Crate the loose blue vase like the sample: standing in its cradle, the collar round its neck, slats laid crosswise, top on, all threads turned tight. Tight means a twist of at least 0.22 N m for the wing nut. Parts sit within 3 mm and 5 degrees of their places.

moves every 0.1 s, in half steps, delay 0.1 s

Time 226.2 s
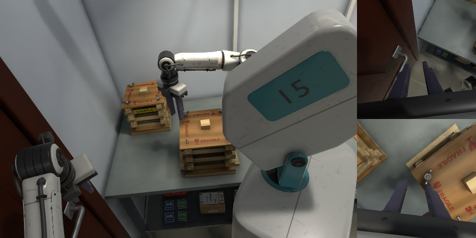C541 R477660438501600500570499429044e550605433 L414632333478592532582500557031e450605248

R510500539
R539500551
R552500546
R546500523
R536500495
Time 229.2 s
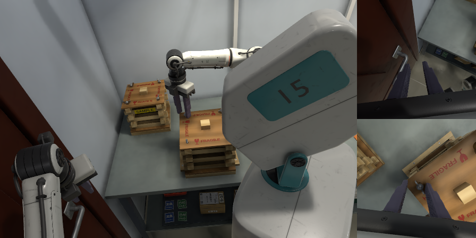C541 R485660439501600500570500429044e559605437 L414632333478592532582500557031e450605248

hold
R505500495
R513500491500500502460
R511500494500500502460
R504500499500500500460
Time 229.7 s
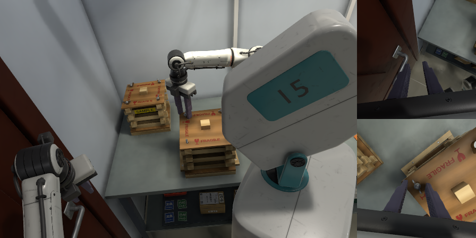C541 R487661438500600500571500429044e560605438 L414632333478592532582500557031e450605248

hold
hold
R500500500
hold
hold
R500500500500500500466
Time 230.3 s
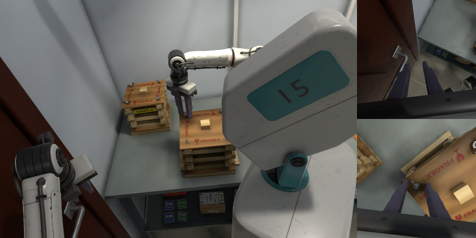C541 R487661438500600500571500429034e561605438 L414632333478592532582500557031e450605248

hold
R500500500500508500500
R500500500500544500500
R500500500500582500500
R500500500500598500500e502484491
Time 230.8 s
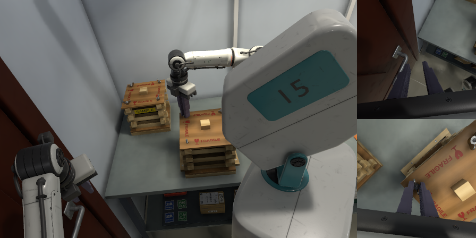C541 R487661438500600500566500424015e561604438 L414632333478592532582500557031e450605248

R500500500500602500500
R500500500500602500500
R500500500500602500500
R500498500500602500500
R500498500500604500500e502480489
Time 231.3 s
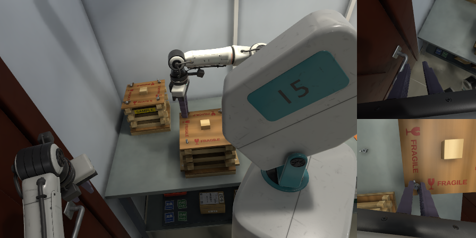C541 R487661438500600500470500405015e561601436 L414632333478592532582500557031e450605248

R500498500502604500500
R500498500502604500500
R500498500500604500500
R500498500500604500500
R500498500500606500500
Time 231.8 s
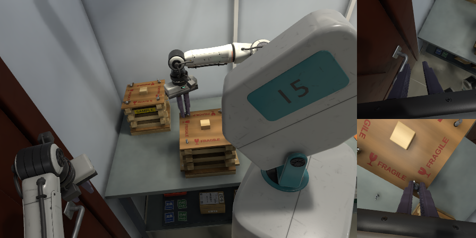C541 R487661438500600500405500470015e562597434 L414632333478592532582500557031e450605248

R500498500500606500500e499494496
R500498500502606500500
R500498500502600500500e500500500
R500498500500564500500
R500498500500528500500
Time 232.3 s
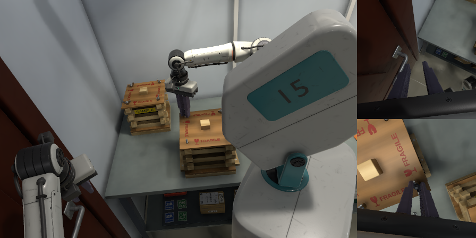C541 R487661438500600500419500558017e562595433 L414632333478592532582500557031e450605248

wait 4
R500496502
hold
hold
R500496502500512500516
hold
hold
hold
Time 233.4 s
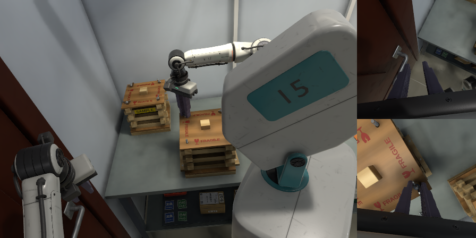C541 R487661438500600500423500564020e562596433 L414632333478592532582500557031e450605248

hold
hold
hold
hold
hold
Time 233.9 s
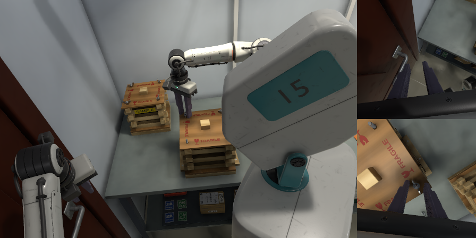C541 R487660438500600500427500568036e562595433 L414632333478592532582500557031e450605248

hold
R500502498
hold
R500502500
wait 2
R504478507500496500496
R510460520500492500500
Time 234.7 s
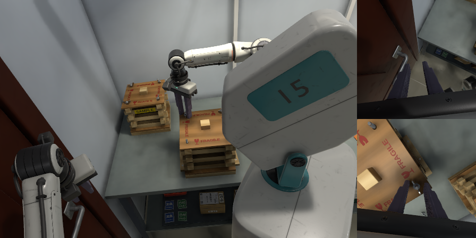C541 R487661438500600500427500568036e562595433 L414632333478592532582500557031e450605248

R521474545500482500500
R534502567500470500500
R538522578500466500500
R538532576500466500500
R535546572502468500500
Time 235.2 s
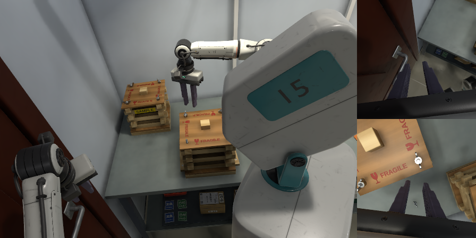C541 R495658454500600499413500548032e567598437 L414632333478592532582500557031e450605248

R532560569502468500500
R532568565500470500500
R531572561500474500500
R528574560502474502500
R528574558502472502500
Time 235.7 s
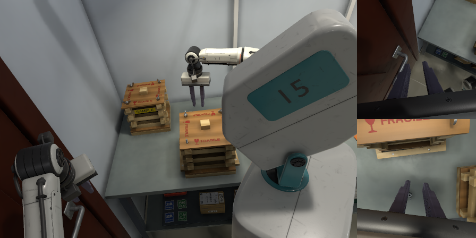C541 R504676472500600499402500522032e573609443 L414632333478592532582500557031e450605248

R528572560500474500500e509548516
R528572560500474500500
R528574560500474500500
R528570556502474500500
R522556547502480500500
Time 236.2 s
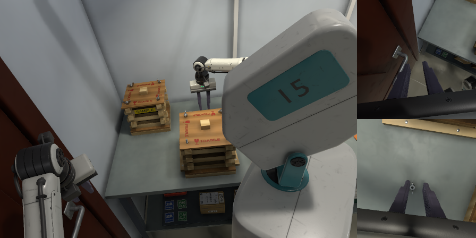C541 R512697489500600499400500496032e574621447 L414632333478592532582500557031e450605248

R517540533502486502500
R508520517500492502500
hold
hold
hold
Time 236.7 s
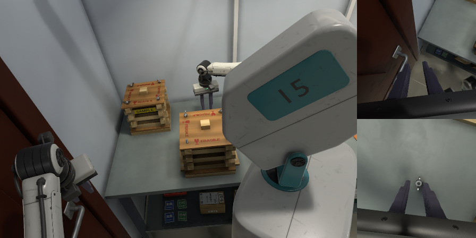C541 R515704495500600499401500487032e573626448 L414632333478592532582500557031e450605248

R496500501
R490504502502498500500
R492518500
R496532499
R500532500
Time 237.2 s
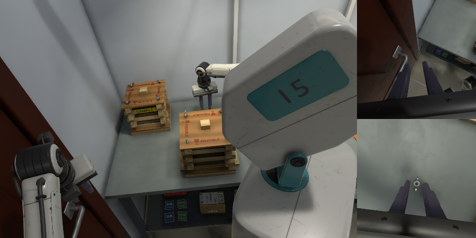C541 R514707495500600500401500486032e572627448 L414632333478592532582500557031e450605248

R500524500
R500512500
hold
hold
R500500500500500500468
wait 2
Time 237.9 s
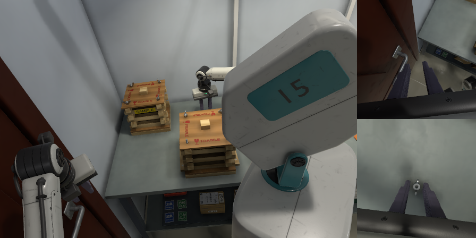C541 R514711495500600500401500486032e571629448 L414632333478592532582500557031e450605248

hold
hold
hold
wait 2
R498472490500494500500
R495442476500486500500
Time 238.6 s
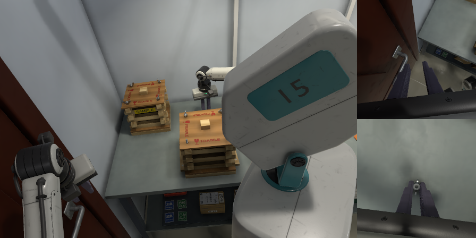C541 R514711494500600500401500485016e571629448 L414632333478592532582500557031e450605248

R494422460500478500500
R493416446498470498500
R492412440498466498500e521456492
R492412440500466498500e518456490
R492414440500466498500e514462489
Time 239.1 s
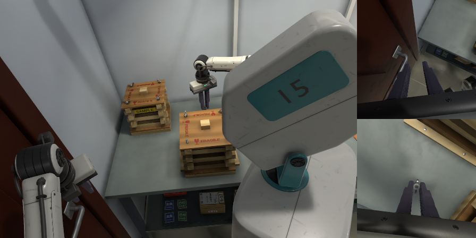C541 R511688482500600501408500461016e578619447 L414632333478592532582500557031e450605248

R490414439498464500500
R490414439498464500500
R492414440498466498500
R492416440498466498500
R490420439500466498500
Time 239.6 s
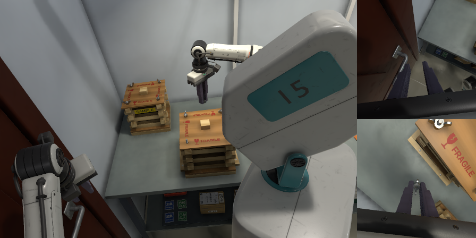C541 R509664465500600500426500432016e580610444 L414632333478592532582500557031e450605248

R488432441500464500500
R486450444498464500500
R483472448498464500500e487478488
R482490451500464500500e486484493
R482500451500464500500
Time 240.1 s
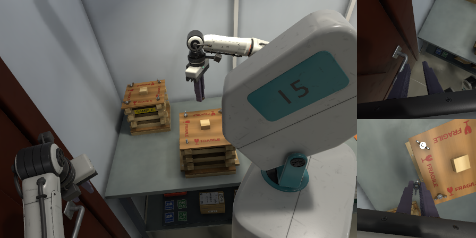C541 R505650449500600500454500411016e577602441 L414632333478592532582500557031e450605248

R482504451498464500500
R482506453498464500500
R480506453500464500500
R480504453500464500500
R482504453500464500500
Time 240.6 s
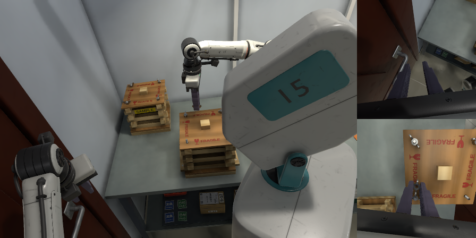C541 R500651436500600500488500401016e573602440 L414632333478592532582500557031e450605248

R482506453500464500500
R482506453498464500500
R482504453498464500500
R482504453500464500500e477492488
R482504453500464500500
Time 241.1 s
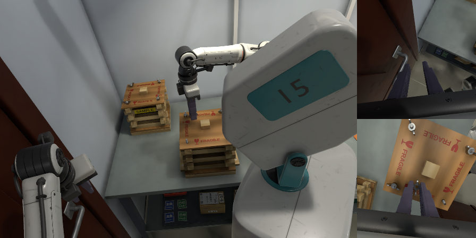C541 R495652422500600500523500403016e567601438 L414632333478592532582500557031e450605248

R480504453498464500500
R480506453498464500500
R482506453500464500500
R482504453500464500500
R483504455500464500500
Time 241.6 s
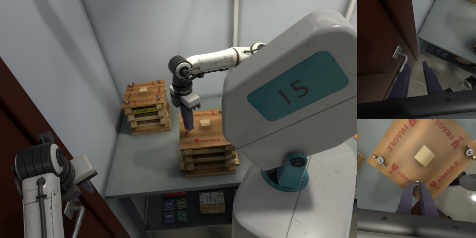C541 R490654409500600500555500417016e560600435 L414632333478592532582500557031e450605248

R486504462500472500500
R490502473498480500500
R495500487498490500500
R497500496
R500500500500500500500
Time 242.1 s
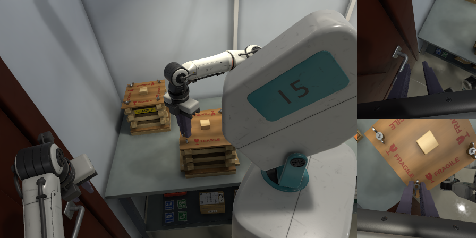C541 R487654401500600500571500429016e554600433 L414632333478592532582500557031e450605248

R500500500
hold
R501500494
R499500486
R499500484
R501502485
R500506492
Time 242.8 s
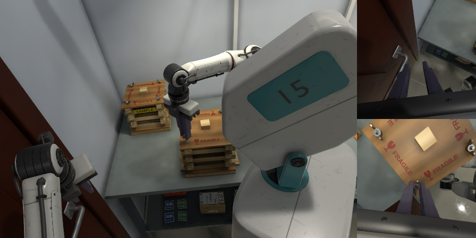C541 R487654399500600500571500429016e553600432 L414632333478592532582500557031e450605248

R499510496
R500514500e500498498
R500514500
R500512500
R500512500
